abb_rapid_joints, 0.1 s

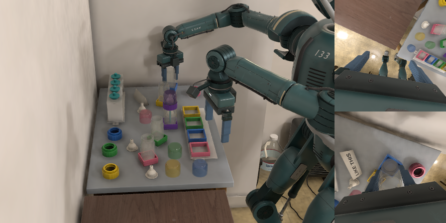R joints 72 80 -86 73 -89 76 -114, 406 -588 83, 0 -1 -100, -95 -30 0, 50. L joints 103 34 -87 90 -79 100 -122, 486 144 291, 0 0 -100, 0 -100 0, 110. Torso joints 408. Base. Camera 910 1116 962, -24 -83 -51, -96 28 0
T_ROB_R: MoveAbsJ [72.3,80.2,-86.1,73.3,-89.5,76.3,-114.4], vmax, fine, tool0;
T_ROB_R: g_MoveTo 49.8;
T_ROB_L: MoveAbsJ [102.7,33.6,-87.0,90.2,-79.3,99.9,-122.1], vmax, fine, tool0;
T_ROB_L: g_MoveTo 110.0;
Set_torso [408.5];
Set_base [0.0,0.0,0.0];

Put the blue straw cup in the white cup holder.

T_ROB_R: MoveAbsJ [71.5,86.3,-85.6,89.6,-91.2,76.2,-106.5], vmax, fine, tool0;
T_ROB_R: g_MoveTo 40.0;
Set_base [-0.3,-0.1,0.0];
